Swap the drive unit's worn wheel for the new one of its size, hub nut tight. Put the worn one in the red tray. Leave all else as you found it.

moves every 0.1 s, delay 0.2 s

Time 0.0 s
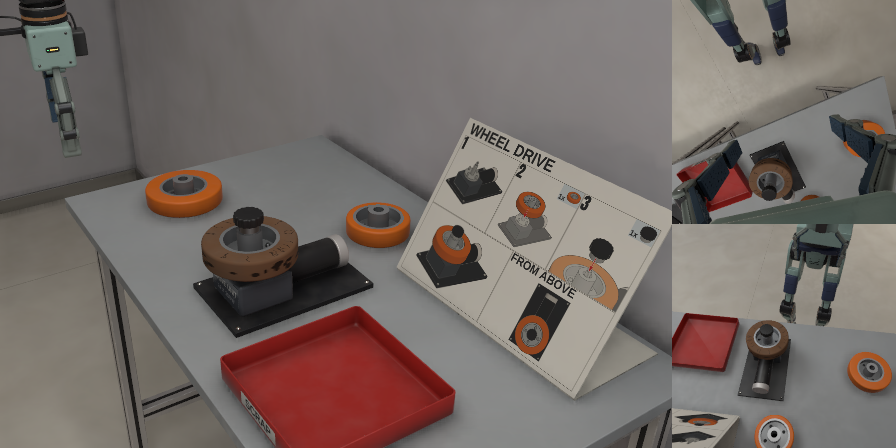C530 R392622528499600499458500591138e323516488

hold
B505499500
B516495500
B531490500
B543486500
B550483500
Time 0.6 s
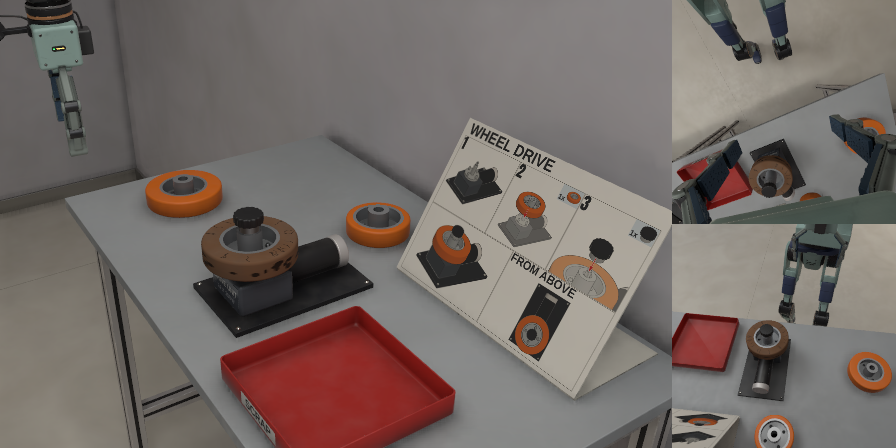C530 R399622529500600500458500591138e330516489

B551483500
B548484500
B539488499
B525492499
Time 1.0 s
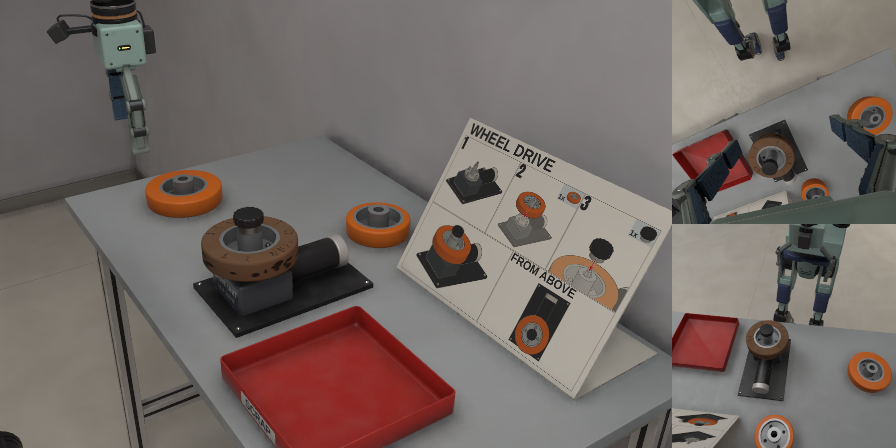C530 R423622532499600500458500591138e353516491

hold
hold
hold
hold
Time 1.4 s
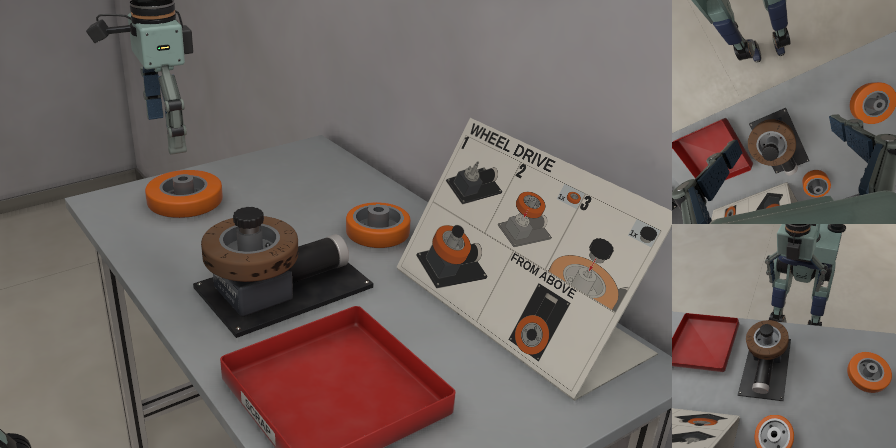C530 R429622532499600499459500591138e360516492

hold
hold
hold
R509503499500503500460
R518506497500507500460
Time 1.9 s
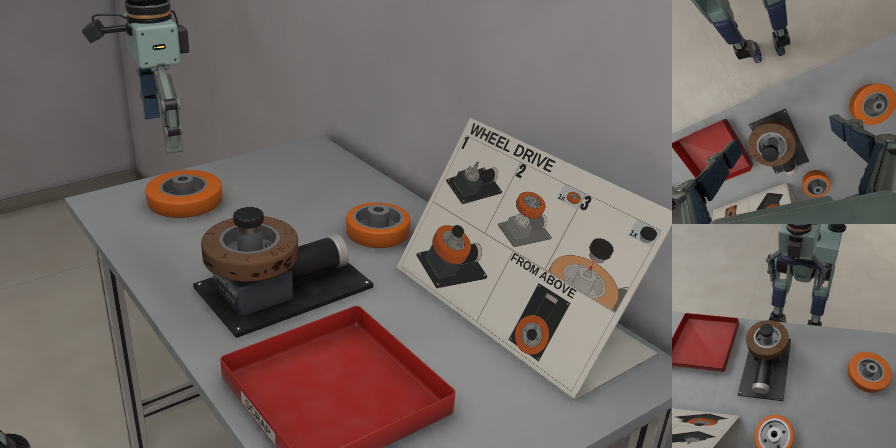C530 R429622532499600500459500591138e360516492

R527510495500511500460
R534513494500514500460
R539516493500516499460
R541519493501517499471
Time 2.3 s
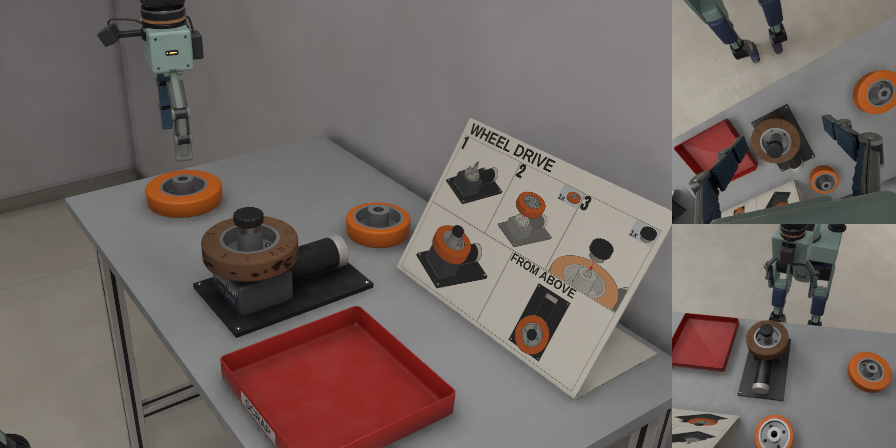C530 R436625531499600499468500595115e365518495

R537521493501516499500
R532522494500515499500
R524522496500513499500
R516521498500510499500
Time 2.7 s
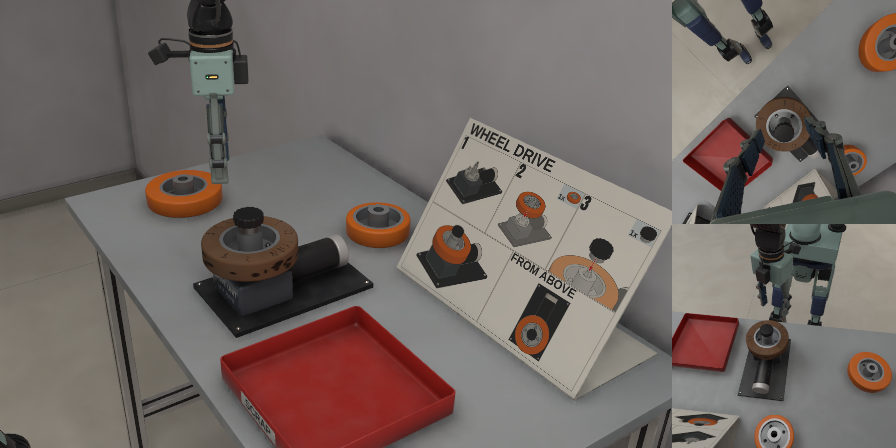C530 R453633528499600500492500600072e378525501

R509517498500507499500
R504513499501505499500
R501508500501503499500
R500503500500501499500
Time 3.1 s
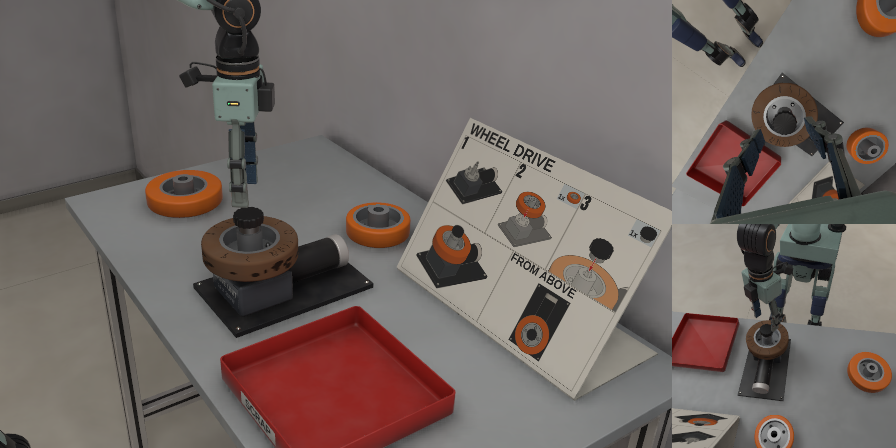C530 R461643527499600500509500600072e387531505

hold
hold
hold
hold
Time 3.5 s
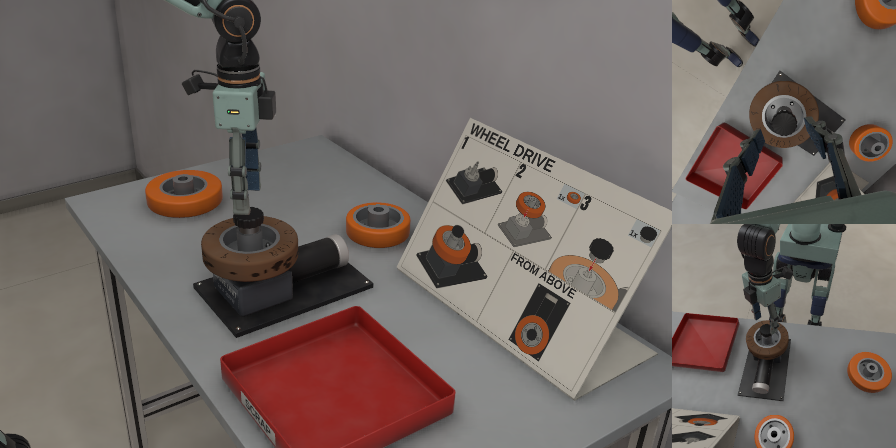C530 R461644527500600500511500599072e387531505

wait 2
R499500501
hold
R500500500
hold
R500501500500501500492
R500504500500507500500
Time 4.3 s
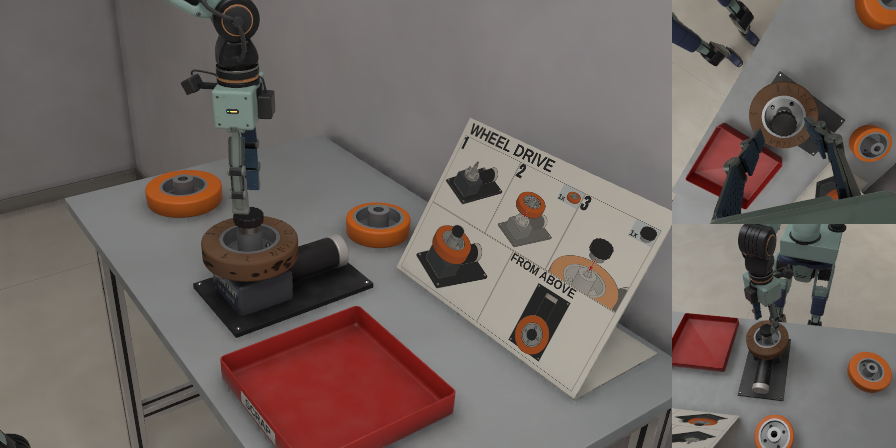C530 R461644527500600500511500599072e387531505

R500508500500513500500
R499510500500516500500
R499511501500517500500
R500511501500517500500
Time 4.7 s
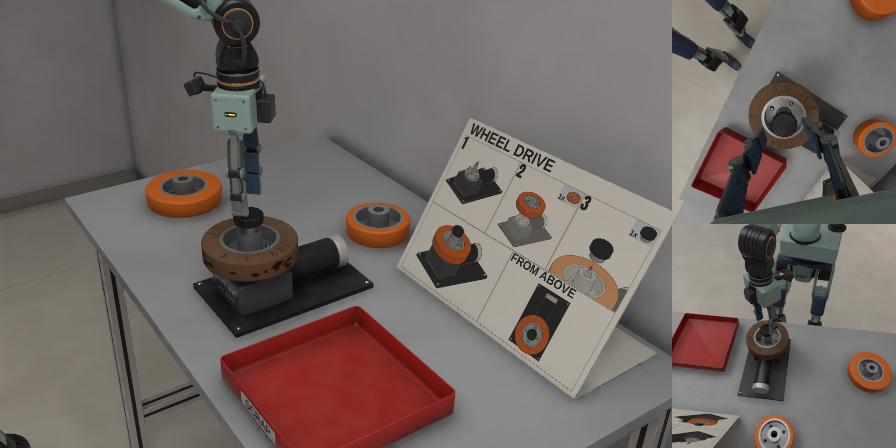C530 R461646527500600500521500598064e387532506

R500511500500516500500
R499510500501516500500
R499510500501516500500
R500509500500515500500
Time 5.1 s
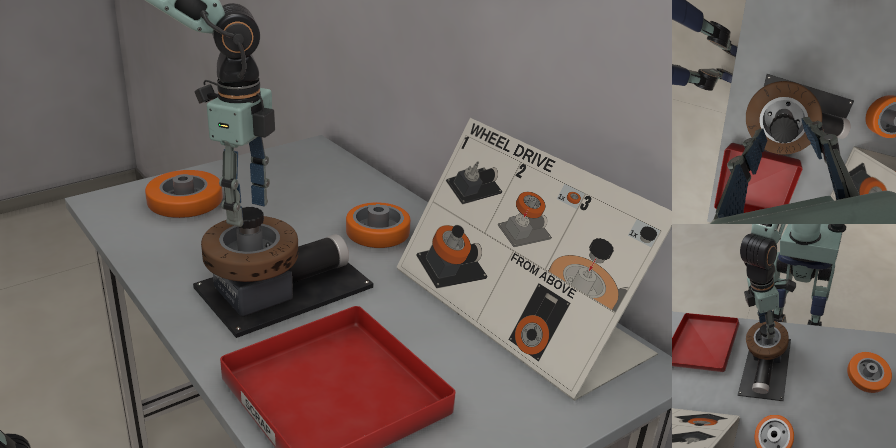C530 R461651527500600500548500588064e388534509

R500508501500512500500
R500505501500507500500
hold
hold
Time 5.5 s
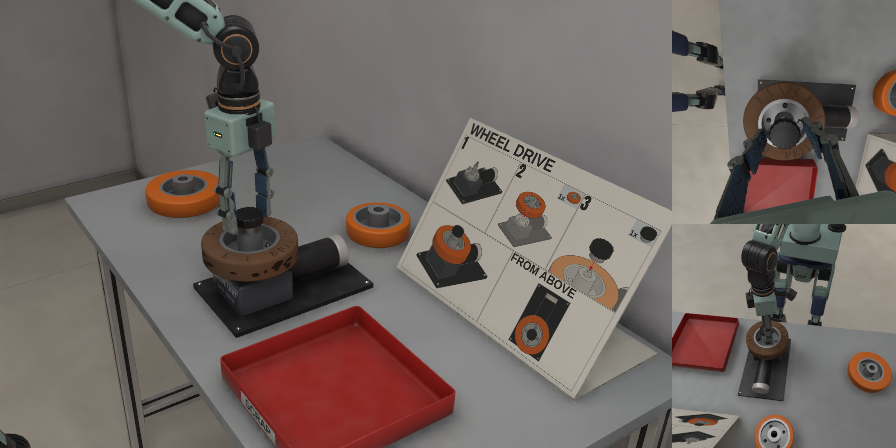C530 R460655527500600500565500576064e389536511

R500499500500500500474
hold
R500500500
hold
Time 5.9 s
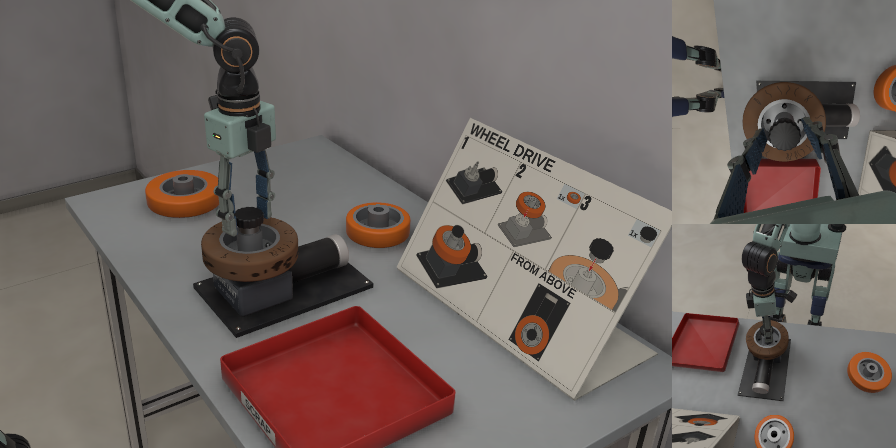C530 R461655528500600500566500575061e389536511

hold
hold
hold
hold
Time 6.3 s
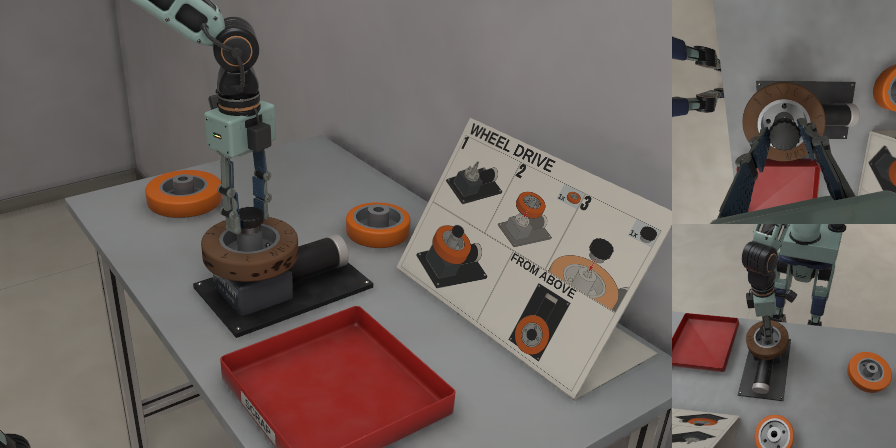C530 R461655528500600500566500575048e389536511

R500500499500479500500
R500500499499457500500
R500500499499449500500
R500500500499449500500
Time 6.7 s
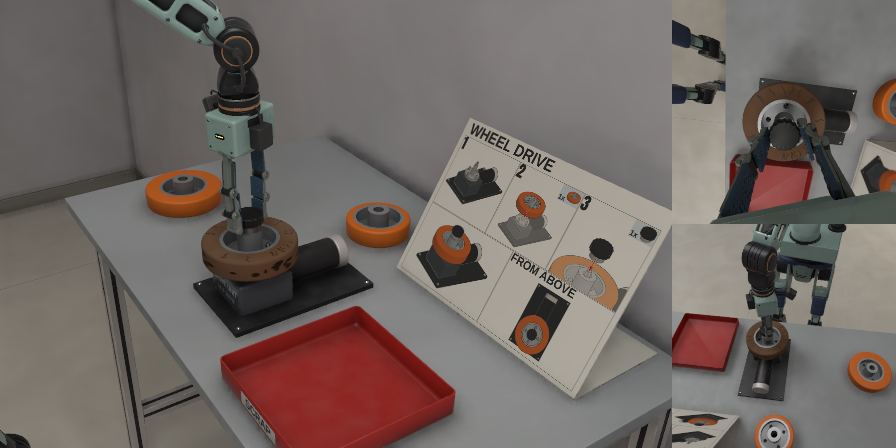C530 R461655527500600500540500592048e390535509

R500500500499450500500
R500500501499450499500
R500500501499450499500
R500499501499450499500
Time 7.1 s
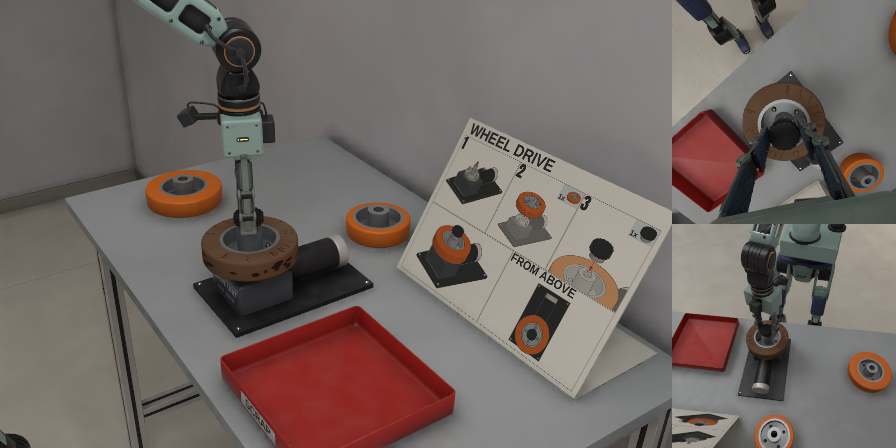C530 R460655527500600501473499596048e392534504

R500499502499450499500
R500499502499450499500
R500499502499450498500
R499499503499449498500
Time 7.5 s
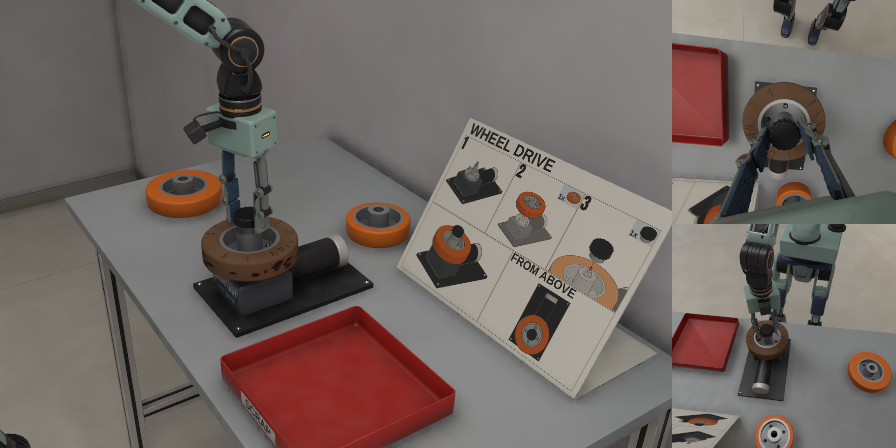C530 R461655527499600501410498543048e395535496

R499499503499449498500
R498499503500450498500
R498499503500450498500
R497499502501450498500
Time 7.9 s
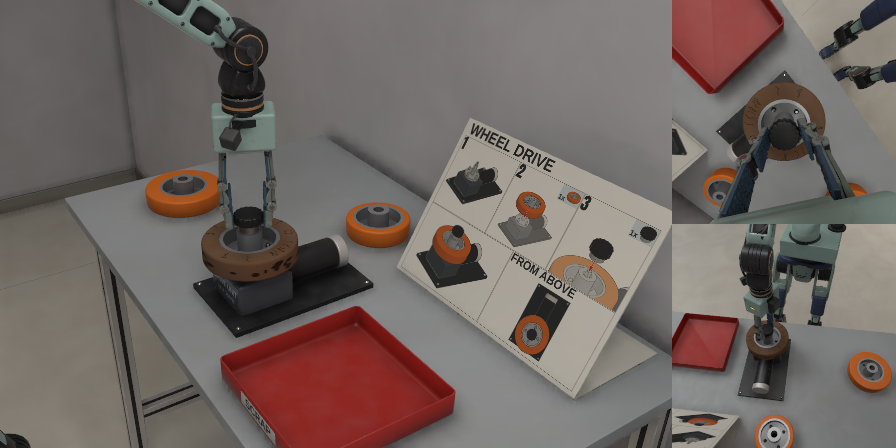C530 R461655527498600499405498467048e398536491

R497499502501451499500
R496499502501450500500
R496499501501450500500
R496498501501452500500
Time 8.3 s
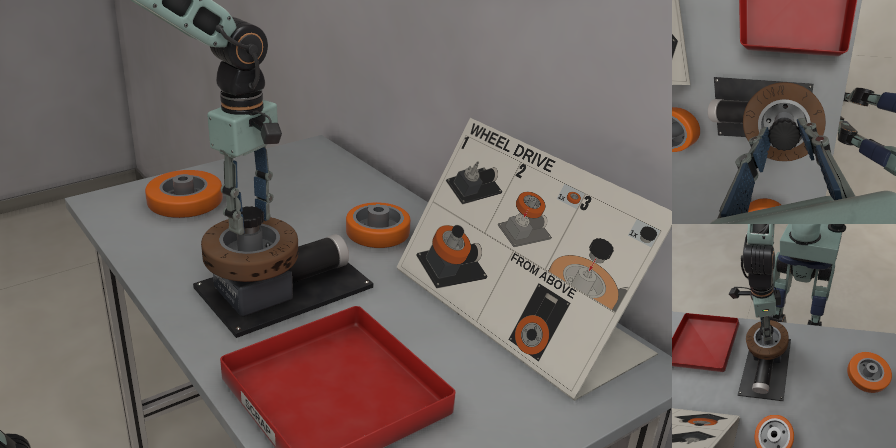C530 R462655527500600499454499411048e400537486

R496498500501470501500
hold
hold
hold
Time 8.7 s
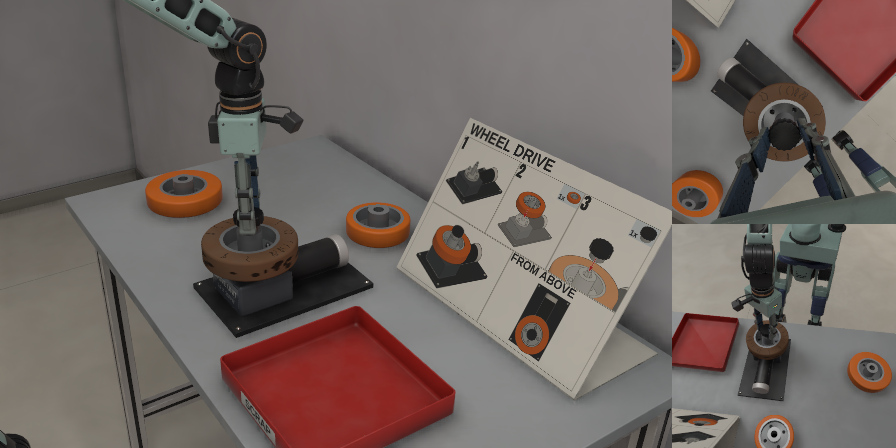C530 R462655528501600499498499400048e401537482

R496500500501500501515
R496500500501504501511
R497500500501523501500
R500501500501543500500
R500501501501551500500
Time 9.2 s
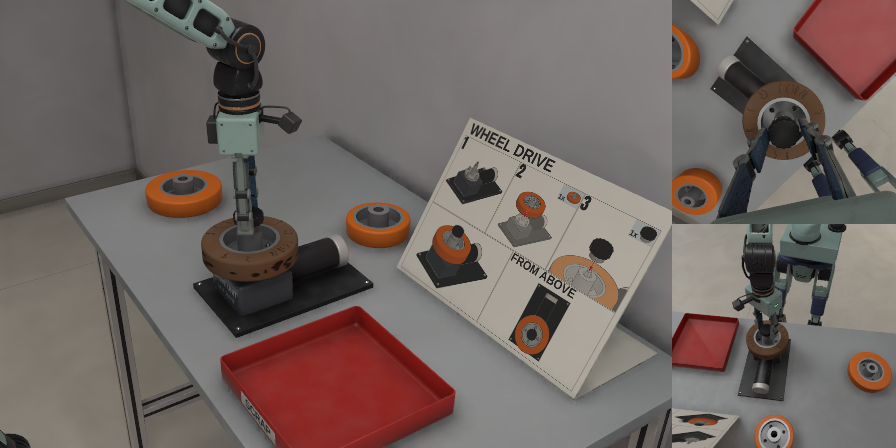C530 R460654527500600500492500400059e401537483

R499500500500552500500
R500499500500553500500
R500500500501553500500
R500500500501552500500
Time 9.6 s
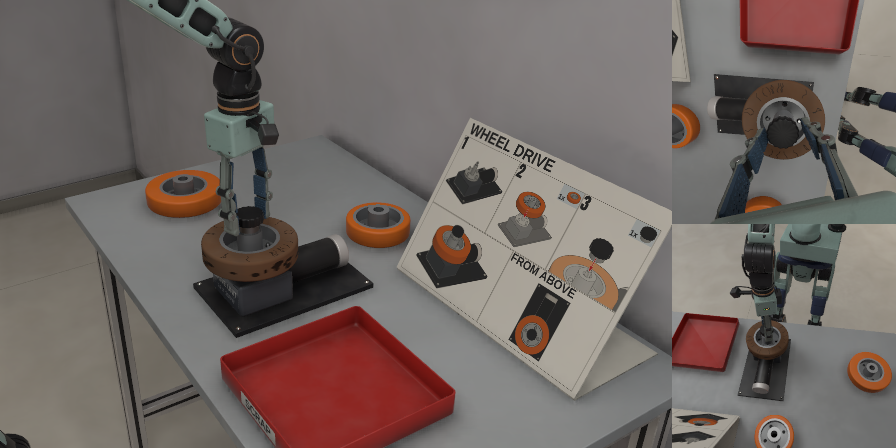C530 R460655527500600500432500427059e398536488

R500500500501552501500
R500500501500551501500
R500500500500552500500
R500500500500553500500
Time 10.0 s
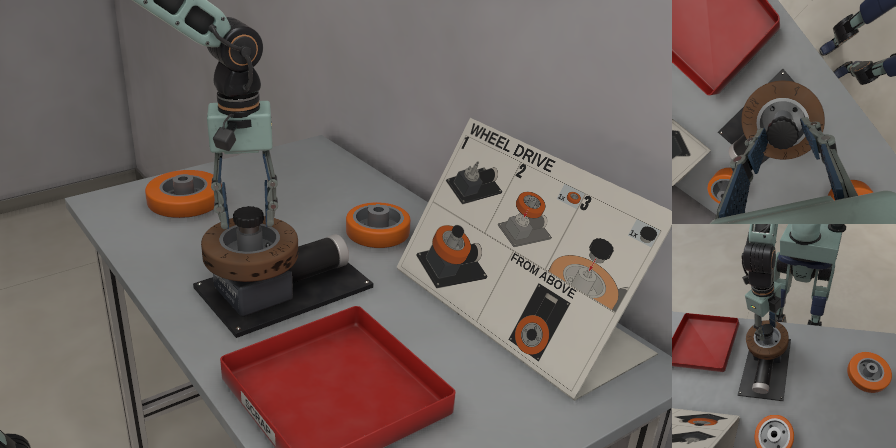C530 R461655527500600500400500509059e395535495

R500500500501553500500
R500500500501552500500e493500517
R499500500500552500500
R499500501500552500500
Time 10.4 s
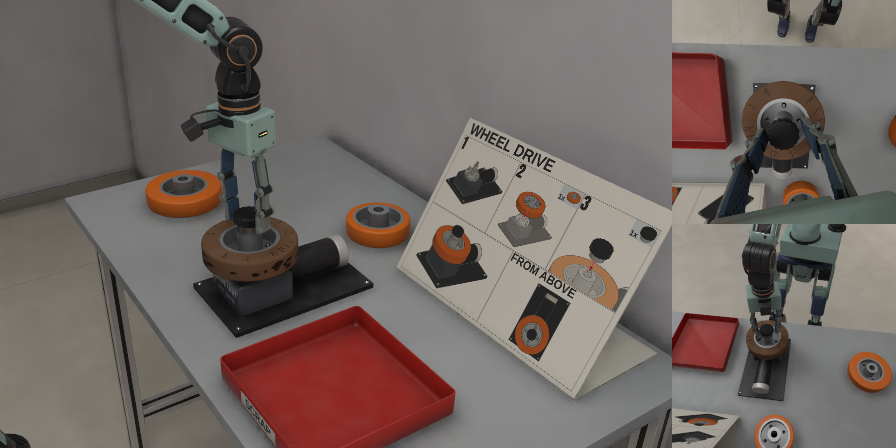C530 R461655527500600501438500578059e392534502

R500500500500552501500
R500500500501552501500
R500500500501552500500
R500500500500552500500
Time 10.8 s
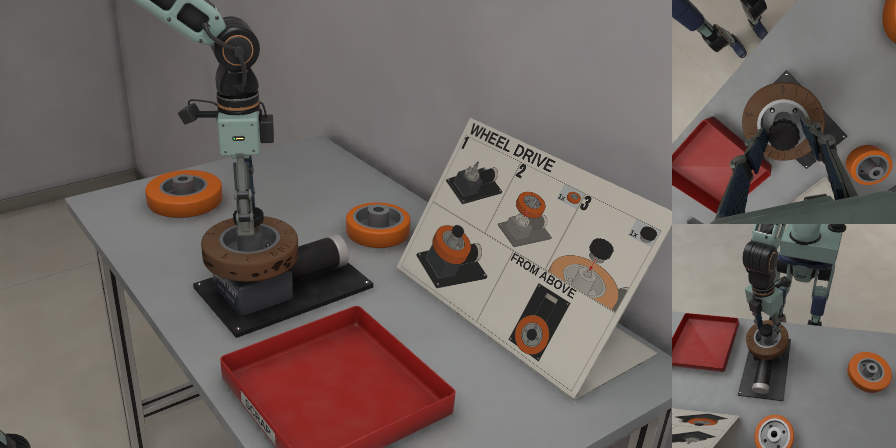C530 R461655527500600500513500599059e390535508

R500500500500552500500
R500500500500552500500
R500501500500552500500
R500501501500552500500
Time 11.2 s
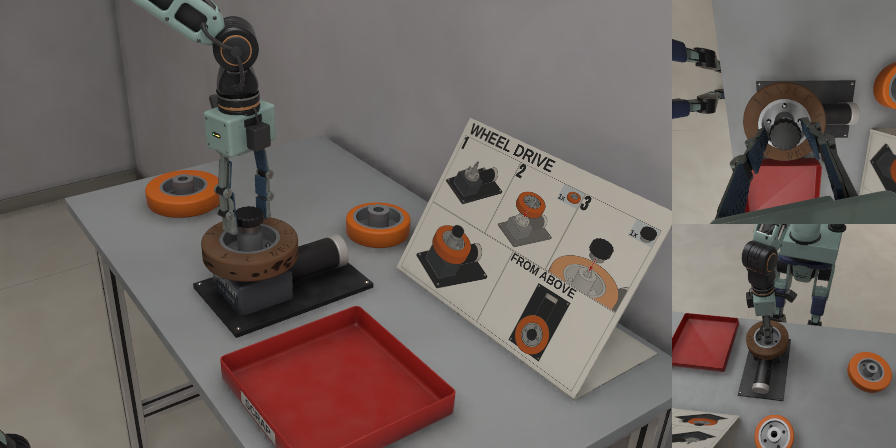C530 R461655527500600500581500559059e387536514

R500500500501552500500
R500500500501552500500
R500500500500552501500
R500500501500553501500
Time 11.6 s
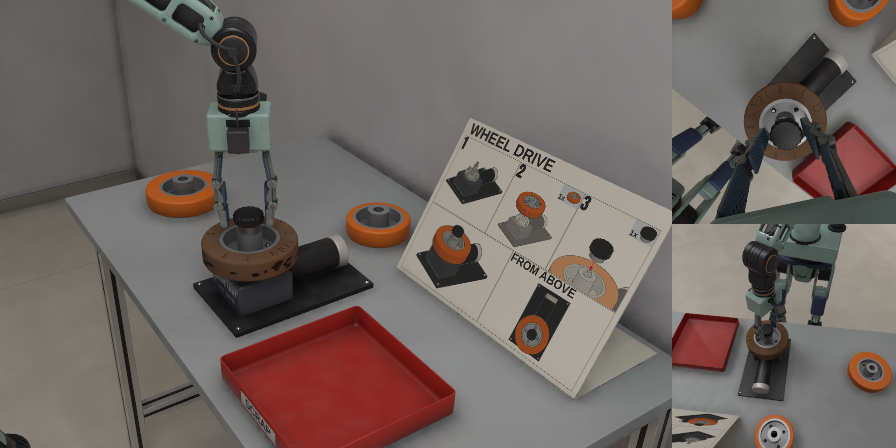C530 R461655527500600500600500493059e386538519

R500500500500549500500
R499500499500529500500
R500501500500509500500
hold
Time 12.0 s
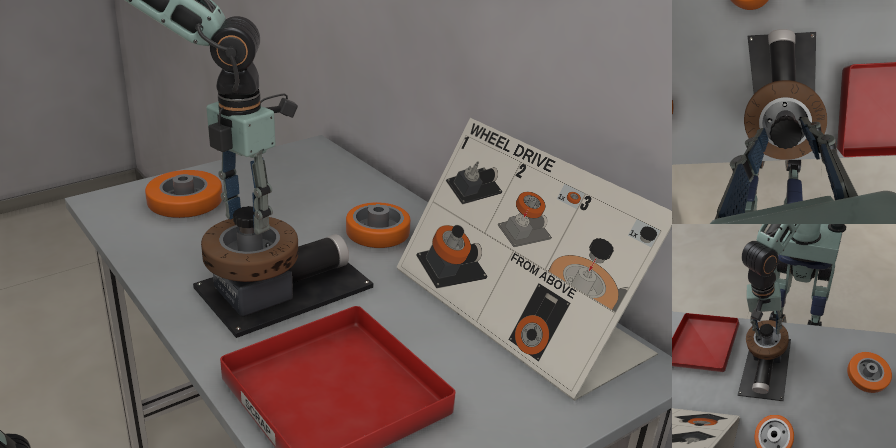C530 R461655527500600500561500421059e383541526

R500500500500500500479
hold
hold
hold
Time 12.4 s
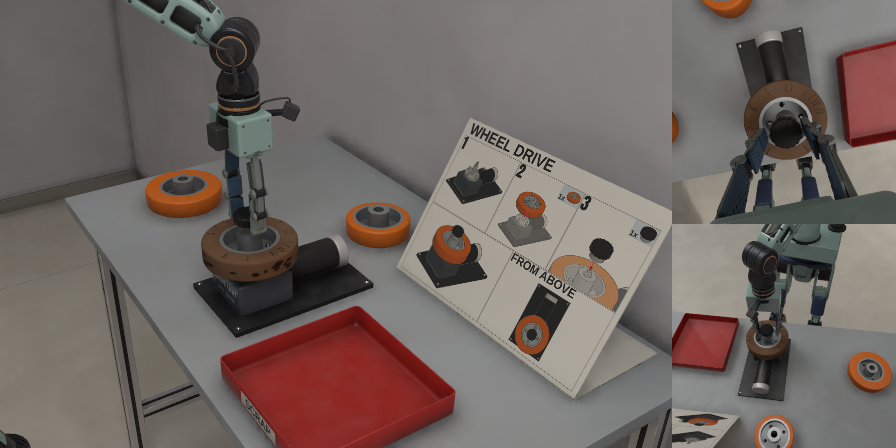C530 R460655527500600500558500419056e384541526

hold
hold
hold
hold
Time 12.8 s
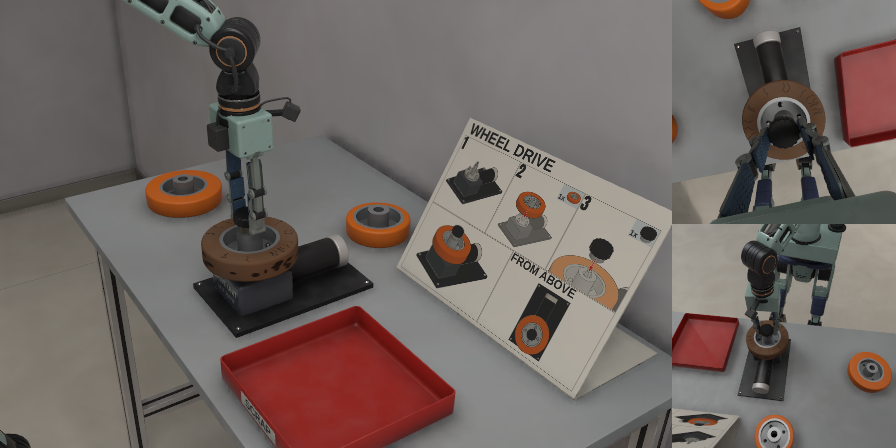C530 R461655527500600500558500419048e384541526

R499500502500477500500
R499499502500455500500
R498499502500447500500
R498499503500446500500
R498499503500446500500
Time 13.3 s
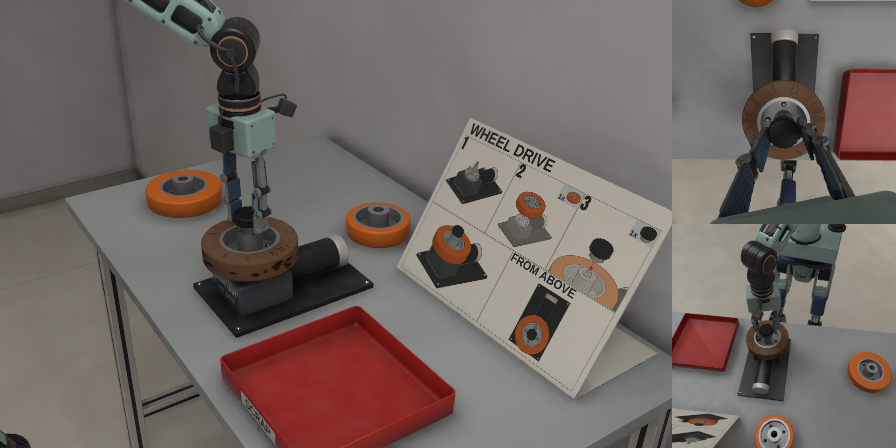C530 R461655527500600500587500450048e385539522

R498499503500447499500
R498499503500446499500
R497499503500445499500
R497499503500446500500
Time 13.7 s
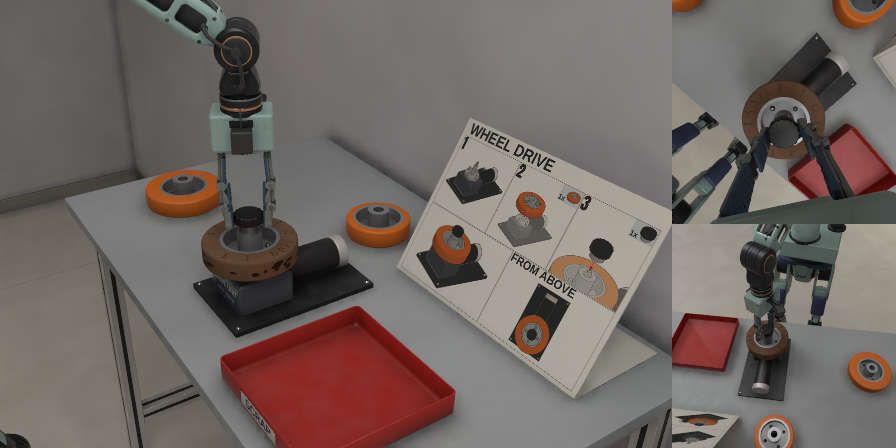C530 R461655527500600499596500528048e388537515

R497498502501446500500
R496498502501447500500
R496498502500446500500
R496498502500447501500
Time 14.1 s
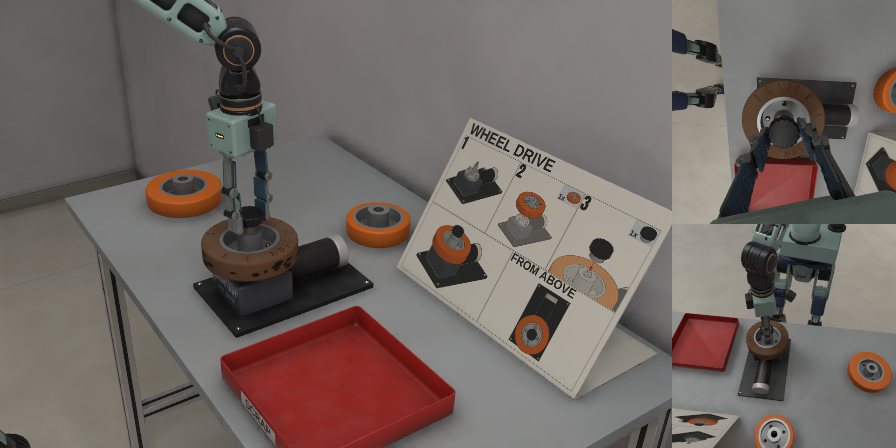C530 R461655527500600499546500589048e390535508

R496498501500446501500
R496498501499447501500
R496498500499446501500
R496498500499446500500
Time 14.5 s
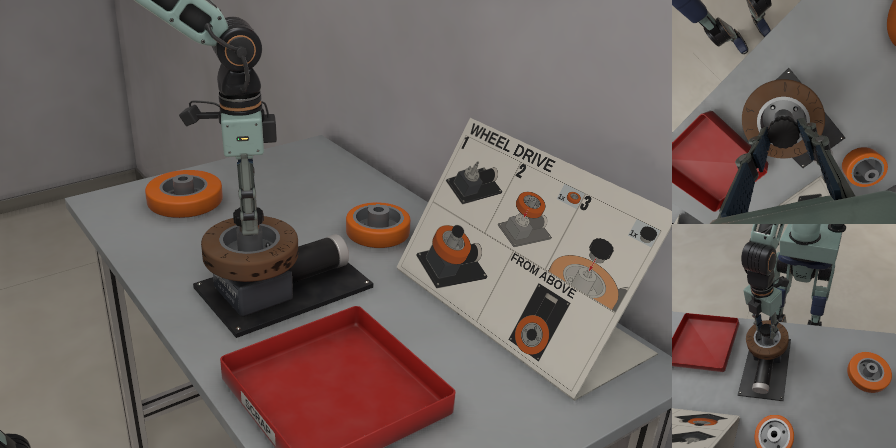C530 R461655527501600500468500595048e392534502

R497498500499446500500
R497498499498446500500
R497498499498446499500
R497498499499447499500
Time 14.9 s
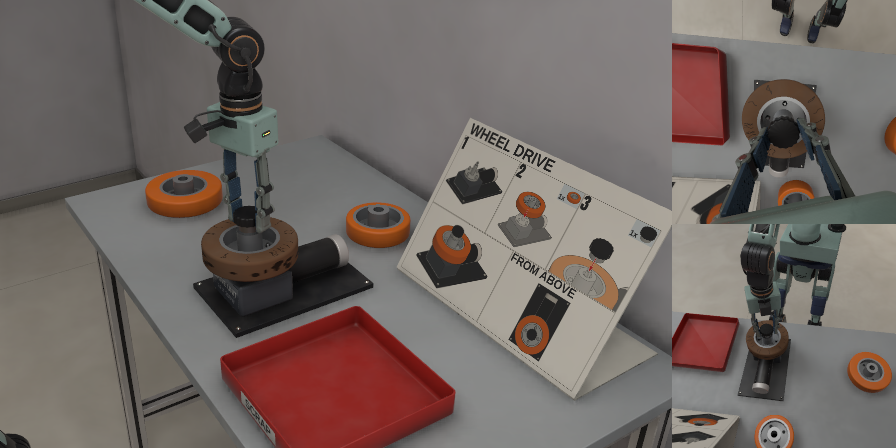C530 R461655528499600501409499542048e395535496

R498498499499447499500
R498497499499447498500
R498497498500446499500
R499497498500447499500
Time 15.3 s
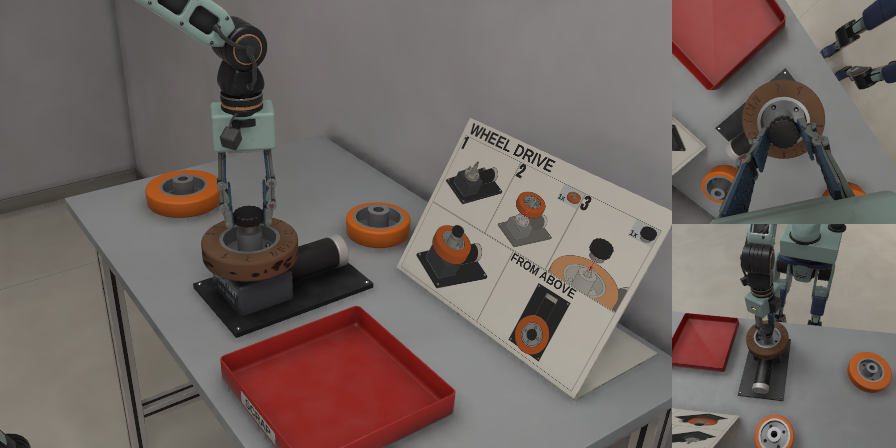C530 R461655528499600500407499464048e398536490

R499497499500447499500e502500488
R499497499500447499500
R499497499500449499500
R500497499500470500500
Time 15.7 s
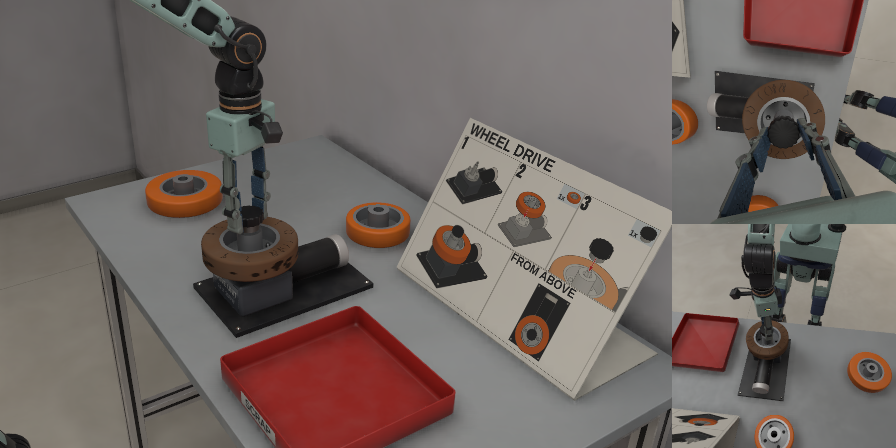C530 R461655528500600500461499408048e400537485

R500497499500490500500
hold
hold
R500498500500501500514
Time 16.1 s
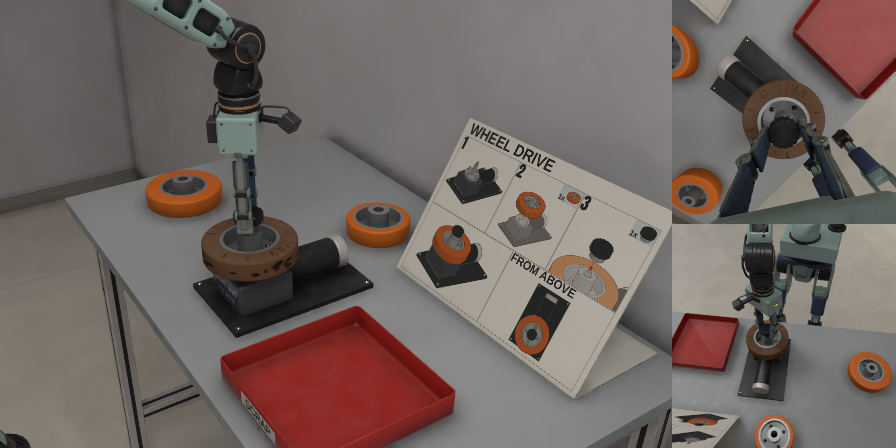C530 R461655528500600500499500400048e401537483

R500499500500504500511
R500499500500522500500
R499501500501542500500
R500501500501551500500
